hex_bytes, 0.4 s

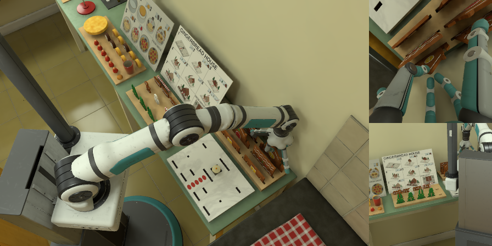R 307 1220 582, 5 100 3, 84 -6 54, 17, tips 0 -16 147, 109 -35 133, 10 13 146, -9 13 146, -109 -35 133. Base. Camera 1370, -5 86 50, 100 6 0

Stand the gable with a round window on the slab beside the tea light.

8027F18F8800800800F4A80083B7E78008008007E17D07E781A7D07E780B80180C800800800
